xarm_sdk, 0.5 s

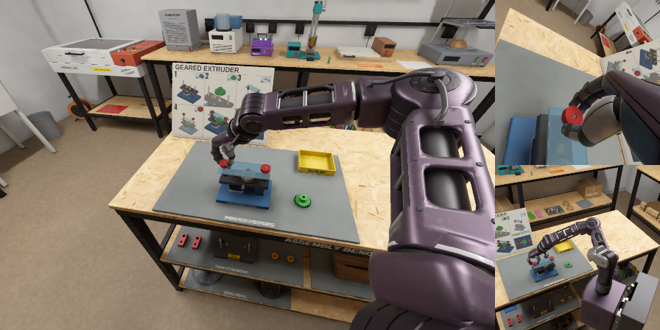R 536 -146 128, -1 0 -100, 90 43 -1, 21, tips 13 23 104, 19 57 105, 5 56 104, -8 33 49, -18 34 44. Base. Head -24 42. Camera 128 -37 492, 68 -30 -67, -40 -92 0
arm.set_servo_cartesian([535.6, -145.6, 128.1, -179.6, 0.0, 115.4])
arm.set_gripper_position(216)
arm.move_thumb(13.3, 23.3, 103.9)
arm.move_index(19.3, 56.7, 104.9)
arm.move_middle(5.0, 56.0, 104.3)
arm.move_ring(-8.2, 33.4, 49.0)
arm.move_little(-17.9, 33.7, 44.0)
base.move(0.0, 0.0, 0.0)
head.move(-23.7, 41.7)

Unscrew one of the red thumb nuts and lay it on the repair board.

arm.set_servo_cartesian([535.6, -146.1, 127.8, -179.9, -0.1, 165.4])
arm.set_gripper_position(58)
arm.move_thumb(14.3, 44.9, 96.2)
arm.move_index(18.4, 44.5, 101.9)
arm.move_middle(5.0, 46.7, 101.3)
arm.move_ring(-8.2, 34.4, 48.3)
arm.move_little(-18.1, 35.4, 42.5)
base.move(-0.1, 0.0, 0.0)
head.move(-23.5, 41.8)
